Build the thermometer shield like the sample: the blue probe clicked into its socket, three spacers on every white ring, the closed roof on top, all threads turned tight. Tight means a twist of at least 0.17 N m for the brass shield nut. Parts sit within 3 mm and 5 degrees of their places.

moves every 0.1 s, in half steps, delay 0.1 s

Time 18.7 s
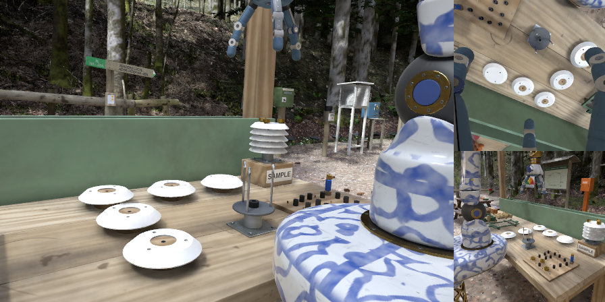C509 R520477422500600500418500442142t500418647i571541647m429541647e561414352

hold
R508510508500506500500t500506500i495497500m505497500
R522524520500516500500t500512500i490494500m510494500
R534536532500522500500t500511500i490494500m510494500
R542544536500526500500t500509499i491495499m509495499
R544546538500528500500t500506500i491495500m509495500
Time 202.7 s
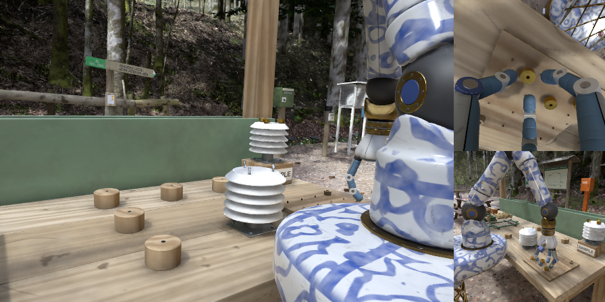C509 R586556433500600500419500441036t500474647i522513646m478513646e560428393

R502510502500518500500e510504506
R502516502500518500500
R502522502500512500500
R500524502500506500500
R500516500e510506508
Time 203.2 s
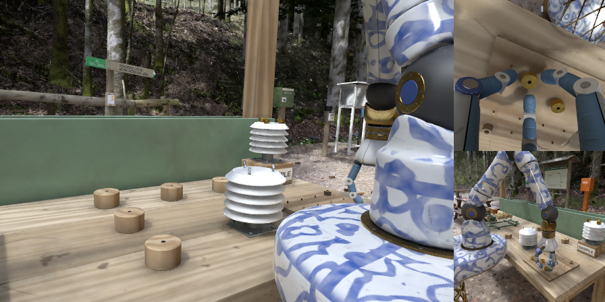C509 R587560434500600500412500453036t500474647i522513646m478513646e561430396

Re508500500
hold
hold
Rt500503500i498499500m502499500
Rt500505500i496498500m504498500
Rt500505500
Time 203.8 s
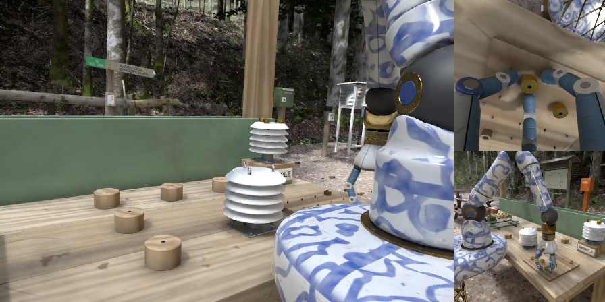C509 R587562434500600500411500454035t500475647i522513647m478513646e562431397

Rt500505500i496497500m504498500
Rt500505500i496497500m504497500
Rt500505500i496497500
Rt500505500i496498500m504497500
Rt500502499i498499499m502499499
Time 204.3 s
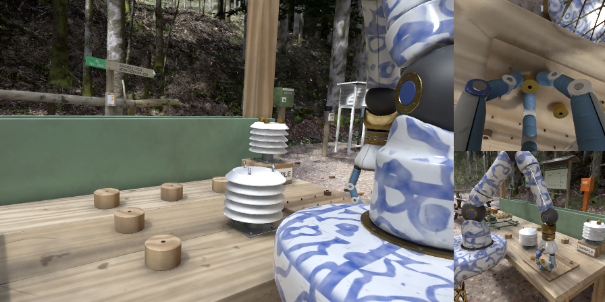C509 R587562434500600500411500454021t500483647i517509647m483510647e562431397

Rt500505497i492496496m507496496
Rt500509495i488493493m512493493
R498496500
R490478498500496500500
R478458496500492500500
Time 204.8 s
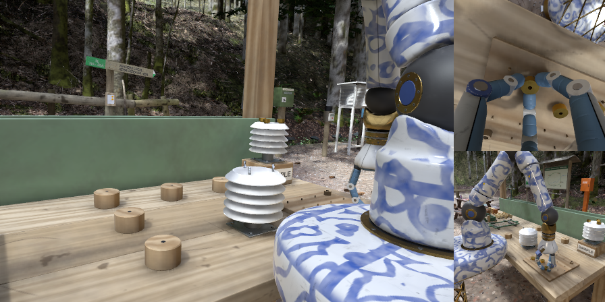C509 R587561434500600500411500454018t500484646i515508646m485509646e562431397

R450452491500482500500
R424456485500472500500m512493494
R412460483500468500500t500510495i487494493m513492493
R410460483500466500500
R408462483500466500500
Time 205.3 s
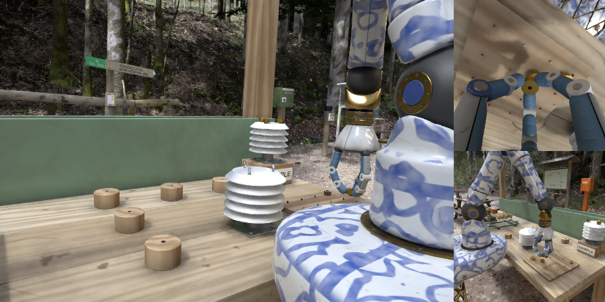C509 R571550431500600500422500437018t500485646i515508646m485509646e556423383

R408462483498466500500t500509496i488494494
R408462483498466502500
R410464483500466502500
R408464481500466502500
R406462481498466502500t500508496i490495495m512494494
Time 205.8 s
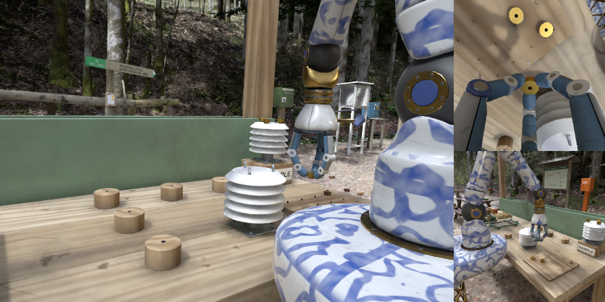C509 R546540426501600500447501416018t500485646i514508646m484509646e553419370

R408462483498466502500t500509496i489494494m513493493
R410464483500466500500i488494494m514493493
R410464483500468500500
R414464485500468502500
R432472487498474502500
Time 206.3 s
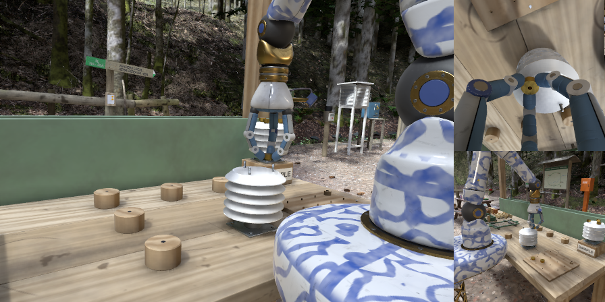C509 R521529421501600501476501403018t500485646i515508646m485509646e551417364

R452480491498482502500
R474490496
R494498498500498502500
hold
hold
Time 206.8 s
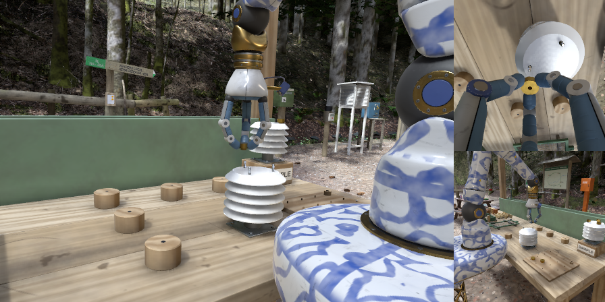C509 R510525419500600500490500400018t500485646i515508646m485509646e549418363

hold
hold
hold
R504516504
R506530506
R504528504
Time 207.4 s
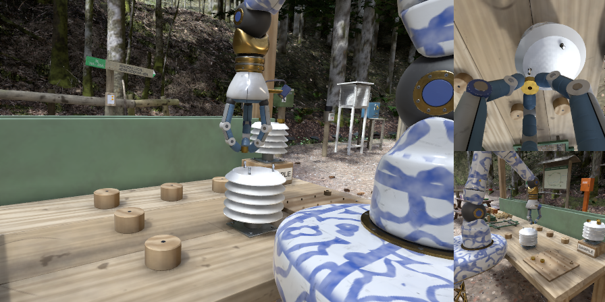C509 R511527419500600500490500400018t500485646i515508646m485509646e548418364

R502518500
R502516500
R500514500
R500508500
hold
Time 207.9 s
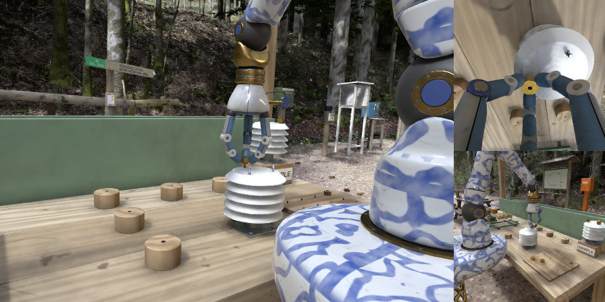C509 R511532420500600500490500400018t500485646i515508646m485509646e546419367

hold
hold
R500504500
R500510500
R500508500500504500500
R500502500500514500500m514492493
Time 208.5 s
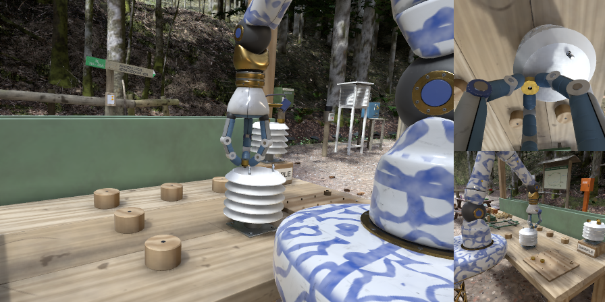C509 R511534420500600500489500401017t500485646i515508646m485509646e545419368

R500502500500550500500e488502494
R500502500500588500500
R500502500500606500500
R500502500500610500500
R500502502498612500500i487496495m513491493
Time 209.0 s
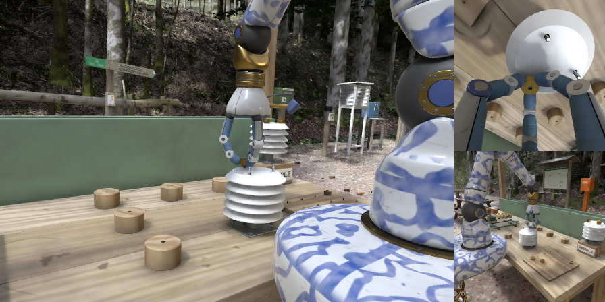C509 R511534420500600500430500428017t500485646i515508646m485510646e543419366

R500502502498610500500
R500502502500610500500
R500502502500610500500
R500502502500610500500i486496494
R500502502500612500500e480502490
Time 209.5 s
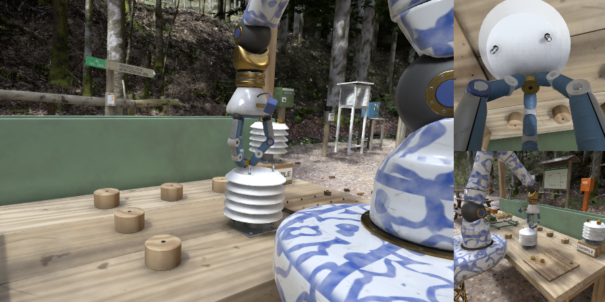C509 R511534419500600500403500523018t500485646i516508646m486509646e541420365

R500502504500610500500
R500502504500610500500
R500502504500610500500
R500502504502610500500
R502502504502610500500
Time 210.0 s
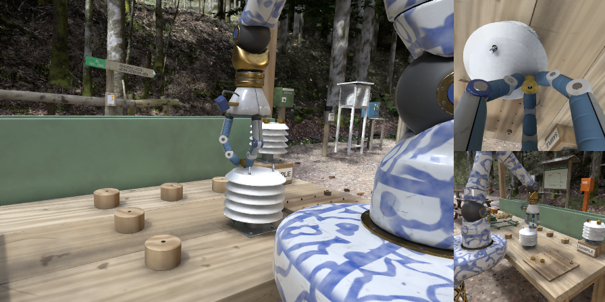C509 R511534419500600500470500595018t500484646i516508646m486509646e537420362

R502502504500612500500
R502502504500610500500
R502500504500610500500e474508484
R504500504502610500500
R504502504502612500500
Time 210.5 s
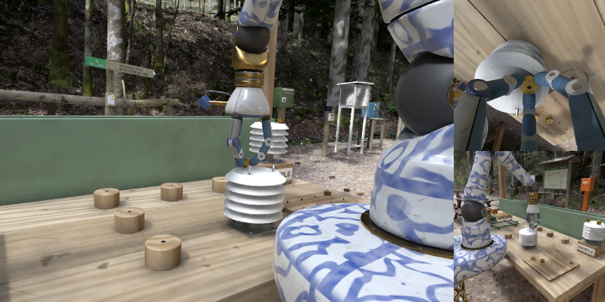C509 R511534419500600500567500575018t500483646i515507646m485508646e532422359

R504502502500610500500
R502500502500610500500
R504500502500610500500e458520476
R504500502502610500500
R502500502502612500500
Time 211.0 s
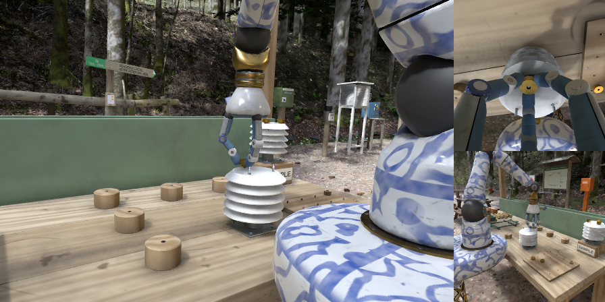C509 R511534420500600500598500481018t500483646i514507646m484508646e523425354

R502500502500604500500t500511495i488498495m513493493
R502500502500564500500
R502500502500522500500
Ri489495494
hold
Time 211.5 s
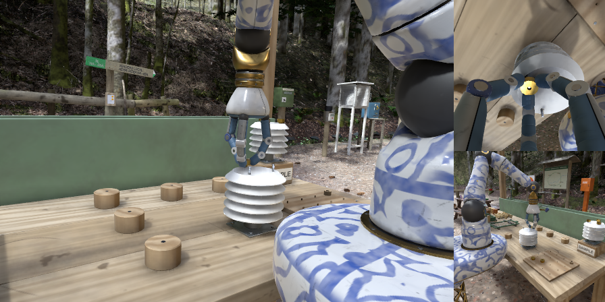C509 R511534420499600500570500429018t500484646i513509646m483508646e515430350

R502500500t500507497i492496496m511494495
R502500500500496498500t500503499i497499499m504498499
R502500500500492498500t500499500i500501500m499500500
R502500500500484500500t500499500i501501500m499501500
R500502500500472500500t500498500i502501500m499501500
R498502498500442500500i503501500m499502500
